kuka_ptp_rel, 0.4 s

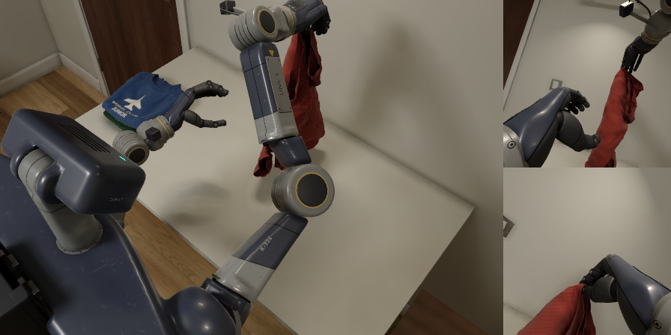R joints -12 111 -57 46 29 -77 42, 669 86 1325, 56 5 -83, 82 8 56, 0, tips 15 40 126, 22 52 126, 5 52 126, -13 47 122, -27 49 109. L joints 36 12 -25 136 25 -48 39, 490 184 1139, 78 -56 -28, -59 -52 -62, 58, tips 15 -11 124, 21 -83 125, 4 -83 125, -13 -83 122, -27 -86 109. Torso joints 534. Base. Camera -44 -444 1897, 46 45 -77, 70 -71 0

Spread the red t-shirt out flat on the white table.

R: PTP_REL {A1 -4.04, A2 0.68, A3 -1.24, A4 -6.54, A5 -1.31, A6 2.38, A7 -0.43}
L: PTP_REL {A1 -6.75, A2 0.55, A3 -0.99, A4 0.79, A5 -16.12, A6 -1.67, A7 14.05}
L: GRIP(57.7)
